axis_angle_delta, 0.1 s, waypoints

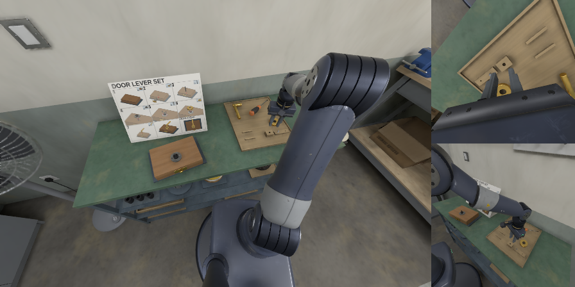R 530 -113 897, -3 1 -100, 11 99 0, 26. Camera 13 157 1443, 57 3 -82, 6 -100 0

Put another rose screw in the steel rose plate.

position: 1.4 -3.8 -1.8; rotation: -0.33 -0.33 0.89 1.0
